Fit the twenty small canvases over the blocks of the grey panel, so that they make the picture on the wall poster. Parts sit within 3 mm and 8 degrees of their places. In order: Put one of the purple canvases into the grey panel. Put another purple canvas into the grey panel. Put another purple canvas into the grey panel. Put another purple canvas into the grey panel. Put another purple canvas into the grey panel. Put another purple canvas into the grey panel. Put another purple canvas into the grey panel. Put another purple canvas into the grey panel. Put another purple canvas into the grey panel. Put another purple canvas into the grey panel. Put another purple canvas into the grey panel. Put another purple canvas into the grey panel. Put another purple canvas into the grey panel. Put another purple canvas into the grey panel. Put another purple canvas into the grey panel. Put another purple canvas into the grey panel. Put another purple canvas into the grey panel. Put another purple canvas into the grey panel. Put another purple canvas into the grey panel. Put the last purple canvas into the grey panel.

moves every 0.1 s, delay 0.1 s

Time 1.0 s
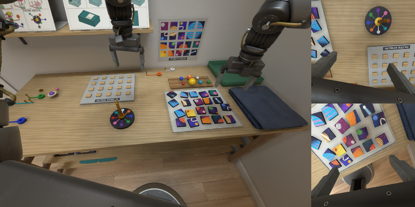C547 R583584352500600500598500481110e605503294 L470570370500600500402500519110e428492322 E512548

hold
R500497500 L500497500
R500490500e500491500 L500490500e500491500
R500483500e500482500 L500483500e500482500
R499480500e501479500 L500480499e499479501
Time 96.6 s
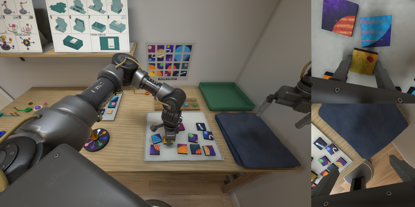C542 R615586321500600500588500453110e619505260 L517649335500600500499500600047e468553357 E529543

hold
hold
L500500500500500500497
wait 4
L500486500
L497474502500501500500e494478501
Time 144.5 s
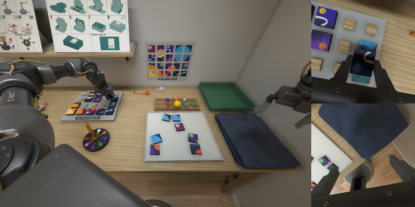C542 R615586321500600500588500453110e619505259 L414632413500592540600500501045e383551337 E529543

L442503514e491501491
L441504513
L441505512
L440507509
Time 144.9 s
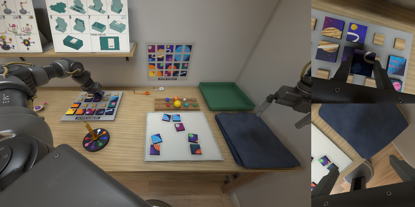C542 R615586321500600500588500453110e619505260 L390633419500592540600500501045e379552333 E529543

L440507507
L441508504
L443509500
L451509496
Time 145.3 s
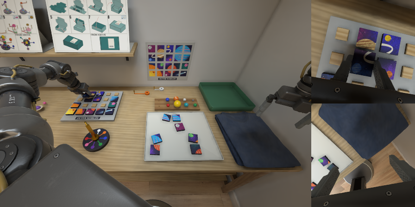C542 R615586321500600500588500453110e619505259 L369636421500592540600500501045e380555334 E529543

L461508494
L478505496
L491502498
hold
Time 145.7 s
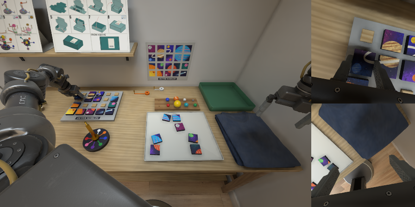C542 R615586321500600500588500453110e619505259 L353640419500591541600500501045e383559336 E529543

hold
L500499500
hold
hold
L501503499
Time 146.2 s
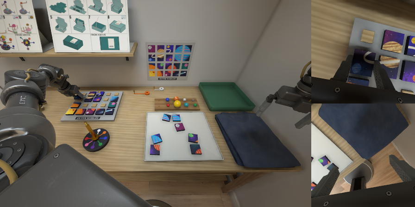C542 R615586321500600500588500453110e619505259 L353639419499591541600500501045e383559337 E529543

L501507499500499500500
L500510499
L500510500
L500509500
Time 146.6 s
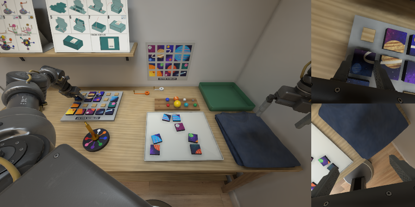C542 R615586321500600500588500453110e619505260 L353642419499591541600500502045e383560337 E529543

L500507500500500500511
hold
hold
hold
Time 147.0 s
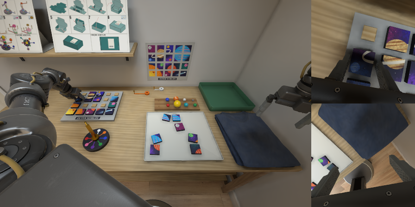C542 R615586321500600500588500453110e619505260 L353645419499591541600500502056e384562337 E529543

hold
L501499499
hold
hold
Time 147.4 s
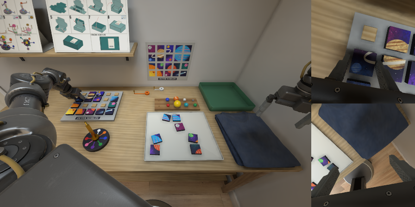C542 R615586321500600500588500453110e619505260 L353645419499591541600500502056e384562337 E529543

hold
L500486500
L503474500500500500497
L520472500
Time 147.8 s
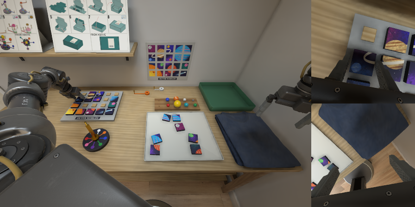C542 R615586321500600500588500453110e619505259 L353644419499592540600500502056e384561336 E529543

L538479499
L552485497
L557489494
L559491490
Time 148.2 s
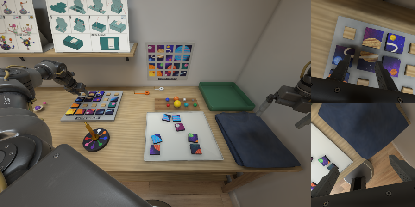C542 R615586321500600500588500453110e619505260 L369634418499591541600500502053e378554332 E529543

L558493488e494494494
L558494486e498495497
L558495485e503496502
L557497484e506497505
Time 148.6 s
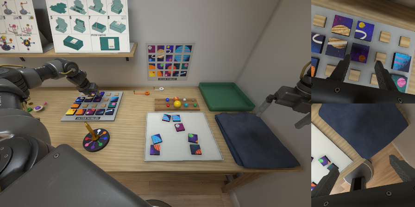C542 R615586321500600500588500453110e619505260 L392631414499591541600500502053e375552329 E529543

L558497483e509496509
L557498482e512495511
L557498482
L558499481
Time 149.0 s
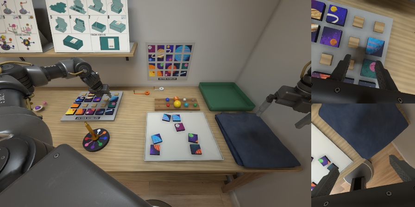C542 R615586321500600500588500453110e619505259 L414630407499591541600500502053e378551332 E529543

L557499480
L556500480500498500500
L555500480499495500500e536493526
L555500479498490500500e545491529
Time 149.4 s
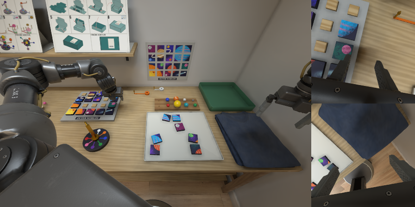C542 R615586321500600500588500453110e619505260 L437630399498591541600500504053e387549340 E529543

L555500478498486499500e555488531
L555502477498483499500e563481529
L554502477497482499500e570472525
L553501476497482500500e574474520
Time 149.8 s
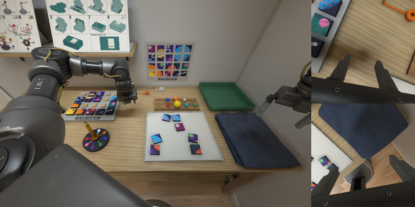C542 R615586321500600500588500453110e619505259 L459630391491592538597500523053e407545351 E529543

L552502476498483500500e573481514
L554503475498483499500e573485508
L553503475498483499500e571486502
L553503474498483499500e568491498
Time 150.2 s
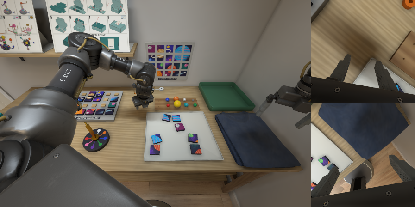C542 R615586321500600500588500453110e619504260 L480631381484593532589500545053e436536358 E529543

L553503474498483498500e565495494
L553504473498482498500e563497490
L552505473498483498500e560501487
L553505472498483498500e558501483
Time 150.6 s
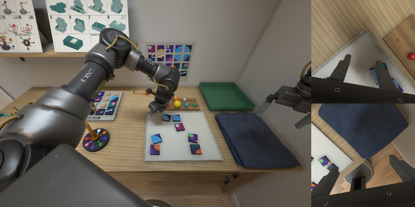C542 R615586321500600500588500453110e619505260 L501633371479594525576500565053e463533356 E529543

L553506471498483498500e556503480
L552506471498483498500e552507479
L551507470499483498500
L550508469499483498500e547513475
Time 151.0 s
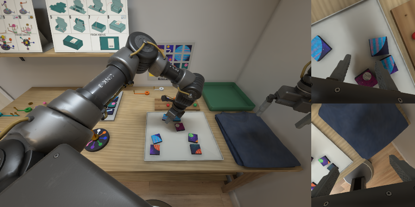C542 R615586321500600500588500453110e619505260 L522635360476596517558500581053e486535349 E529543

L549510468499484498500e545511472
L548510467499484498500e543513470
L547511465499483497500e540520470
L539511468499483497500e530520476
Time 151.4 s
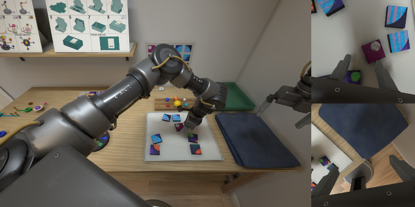C542 R615586321500600500588500453110e619505259 L539638349475596511541500591053e504540338 E529543

L530510474499484497500
L516507485500490499500
hold
hold
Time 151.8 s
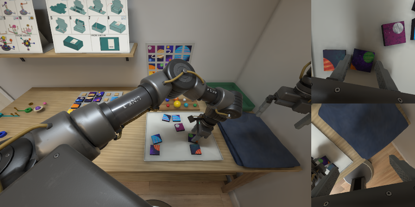C542 R615587321500600500588500453110e619505260 L552643338476597505521500598053e514547329 E529543

hold
hold
L500505500
L500511500500499499500
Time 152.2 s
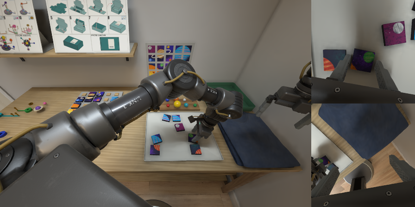C542 R615587321500600500588500453110e619505260 L552643338476597505521500598053e515548329 E529543

L500514500
L500513501
L500510501
L500507500
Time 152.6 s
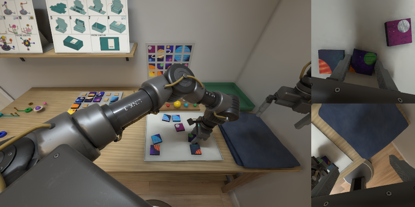C542 R615587321500600500588500453110e619505260 L552648338477597505520500598053e515551329 E529543

hold
hold
hold
L500500500500500500490
hold
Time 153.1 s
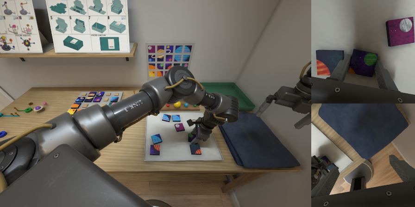C542 R615587321500600500588500453110e619505260 L552649338477597505521500598053e515553329 E529543

hold
hold
hold
hold
L500486500500500500496
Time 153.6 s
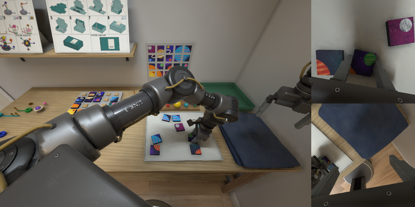C542 R615587321500600500588500453110e619505260 L552649338477597505520500598046e515553329 E529543

L497474502500501500500
L485470514500505500500
L471478526500508501500
L459484534499510501500e462476530
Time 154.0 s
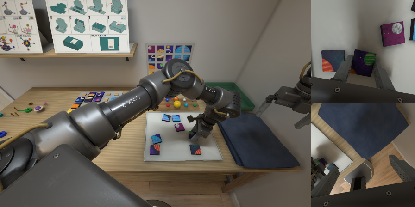C542 R615587321500600500588500453110e619505260 L551643339477597506522500598045e512546332 E529543

L453488535499511500500e457478531
L449490532500512500500e453479530
L448491530500512500500e452481527
L446492528500511501500
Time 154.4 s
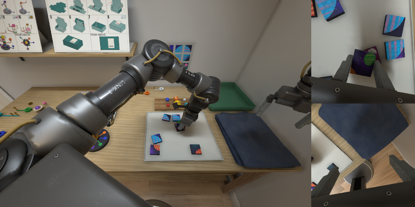C542 R615586321500600500588500453110e619505259 L535636352478597508535500594045e496537343 E529543

L447493527500511500500
L446494526500511500500
L444495525500511500500
L444496524500511501500e448488511
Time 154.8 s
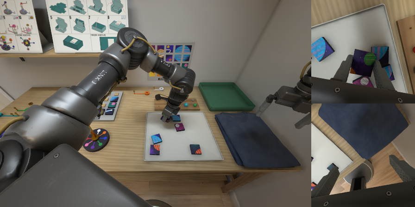C542 R615587321500600500588500453110e619505260 L511633364480597512552500586045e475532352 E529543

L444497523500512501500e444494510
L445497523500512500500e442500508
L444497523500511500500e439501505
L444498522500511500500e439506502
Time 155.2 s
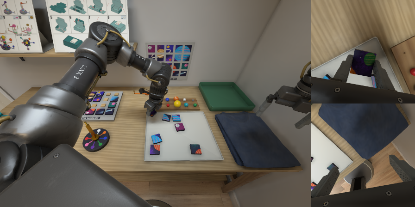C542 R615586321500600500588500453110e619505260 L489632374482597516565500576045e453529357 E529543

L444498521500511500500e438510499
L443499520500511501500e439509495
L443500520500511501500e440508490
L443500520500511500500e442511487
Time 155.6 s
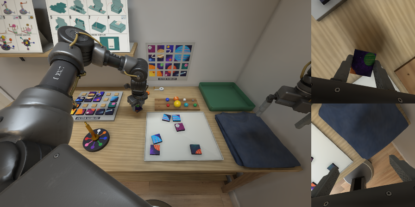C542 R615586321500600500588500453110e619505259 L467631382484597518576500565045e428532356 E529543

L444501519500511500500e443513484
L443500519501512500500e445515481
L442502517501512500500e447517478
L442502517500512500500
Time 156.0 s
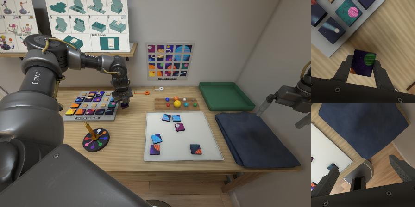C542 R615586321500600500588500453110e619505259 L444631389487597520585500553045e406537350 E529543

L442503516500512500500
L443503515500511501500e464514477
L443504514501511501500e465519476
L443504514501512500500
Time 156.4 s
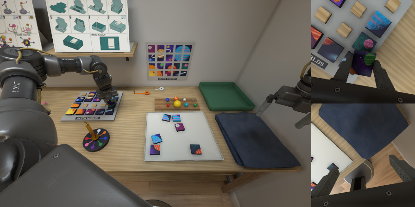C542 R615586321500600500588500453110e619505259 L424632395491597522592500540045e388543340 E529543

L442505513500512500500
L442506511500511500500
L442508509500511501500
L442509507501512501500
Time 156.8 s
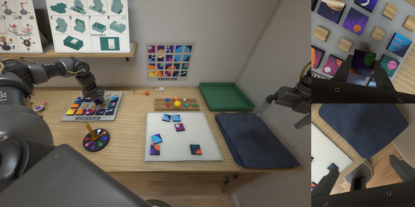C542 R615587321500600500588500453110e620505260 L398635401495597523597500524045e379548332 E529543

L444511505501512500500
L450511502500512500500
L461510500500511500500
L478506499501507501500
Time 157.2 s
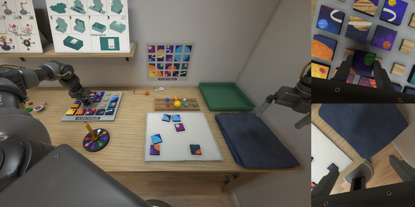C542 R615587321500600500588500453110e619505260 L378639403498597524599500510045e375552328 E529543

L492502499
hold
L501499500500500500500
hold
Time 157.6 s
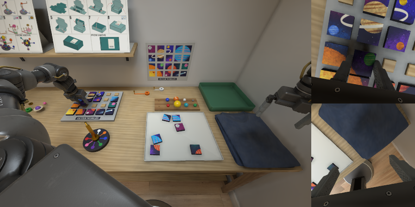C542 R615587321500600500588500453110e619505260 L370641403499597525600500502045e374552328 E529543

hold
L501503500
L502505501
L502508500
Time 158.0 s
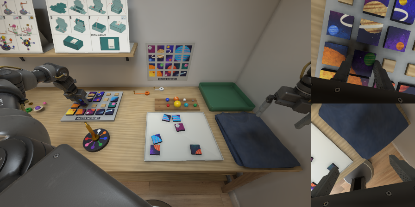C542 R615587321500600500588500453110e619505260 L370641403499597524600500502045e374552328 E529543

L501509500
L500509500
L499507500500500500512
hold
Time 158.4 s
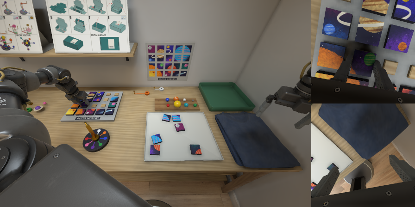C542 R615587321500600500588500453110e619505260 L370644403499597524600500502045e375553329 E529543

L499505500
hold
L501499500
hold
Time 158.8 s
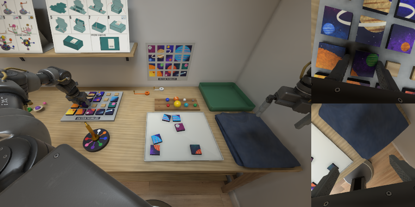C542 R615587321500600500588500453110e620505259 L370646403499597524600500502057e375554329 E529543

hold
hold
hold
L500486500
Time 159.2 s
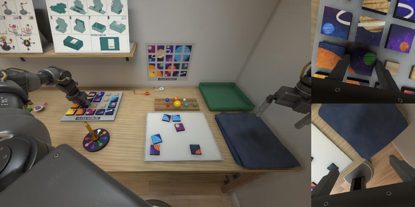C542 R615587321500600500588500453110e619505260 L370646403499597524600500502057e375554329 E529543

L503474499500500500503
L519472500500496500500
L537480499500491500500
L551485497500488500500
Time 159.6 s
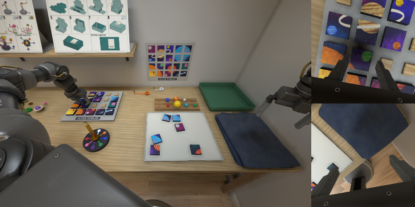C542 R615587321500600500588500453110e620505260 L373638403499597524600500503060e374552328 E529543

L554489492500488500500
L556491488500488500500
L556493485499487500500
L555494484499487500500
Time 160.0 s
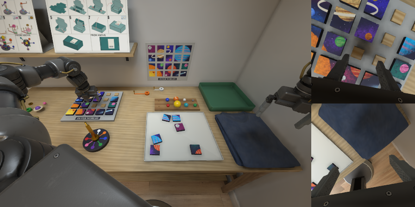C542 R615587321500600500588500453110e619505259 L391634401495597524598500518060e375550329 E529543

L556495484500487499500
L556497482500488499500e521491518
L556497481499488499500
L554497480499488500500
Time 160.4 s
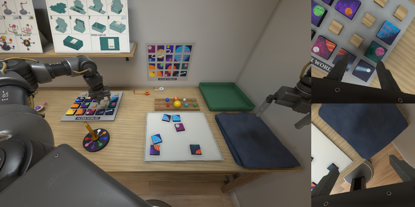C542 R615587321500600500588500453110e619505259 L416631394491597523593500536060e382548336 E529543

L555498479499487500500e537487525
L554499479500487500500e542484525
L555499478500487500500e549479525
L553500477500488500500e549483522
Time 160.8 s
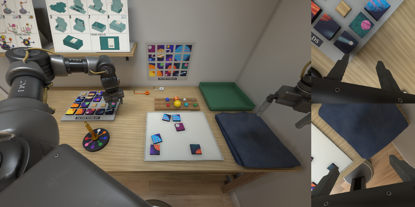C542 R615586321500600500588500453110e619505259 L438630386487597521586500552060e397542346 E529543

L554500477500488499500e555485520
L554500476499487499500e557485517
L554501476499487500500e559490515
L553502475499487500500e561491511
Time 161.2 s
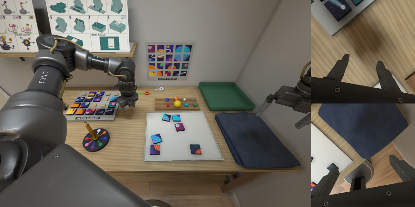C542 R615586321500600500588500453110e619505260 L459630377484597519576500565060e418536354 E529543

L552502475500487500500e562489506
L553501475500487499500e560493503
L552502474500488500500e560494499
L552503473500488500500e561494495
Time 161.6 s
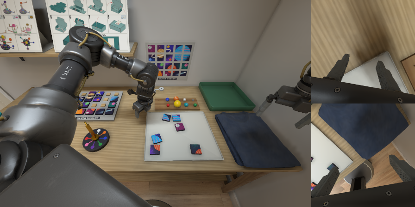C542 R615586321500600500588500453110e619505259 L480631367481597515563500578060e442532357 E529543

L551504473500488500500e559497492
L552504473500488499500e553504491
L551505472500488499500e553507488
L551506471500487500500e555502483
